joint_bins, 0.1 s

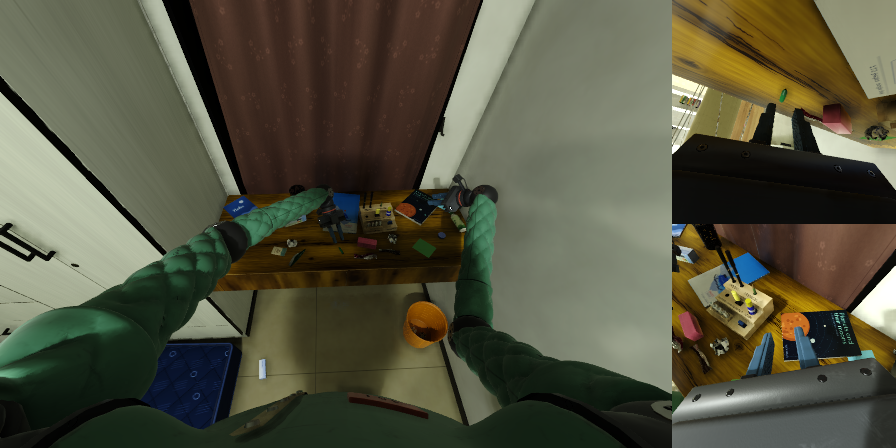R joints 24 11 19 78 49 -79 -76, 904 -432 183, 58 54 -61, 76 -62 18, 29. L joints 54 9 -75 44 95 -92 57, 796 -19 51, -60 -30 -74, 45 -89 0, 24. Torso joints 916. Base. Camera 145 -4 911, 65 -1 -76, -1 -100 0

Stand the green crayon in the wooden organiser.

128 128 128 128 128 128 128 68 128 128 128 128 128 128 128 56 128 128 128 128
